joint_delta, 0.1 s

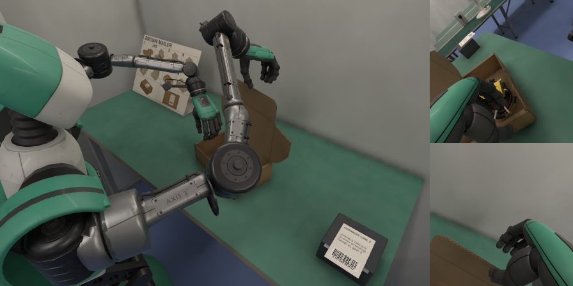R joints 102 12 -56 80 41 -98 50, 634 -10 323, 18 -1 -98, 98 -1 18, 34, tips 15 23 124, 21 71 125, 4 71 125, -13 72 122, -27 74 109. L joints 116 48 -108 93 133 -63 -59, 505 115 109, -7 0 -100, 4 100 0, 34, tips 15 -23 124, 21 -71 125, 4 -71 125, -13 -72 122, -27 -74 109. Torso joints 186. Base. Camera 155 -539 668, 40 66 -63, 83 -55 -5

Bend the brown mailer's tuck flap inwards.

R494503499507498502503499t500500500i500499500m500501500r500500500l500501500 L495501499501497504498501t500500500i500500500m500500500r500501500l500500500 B500500500
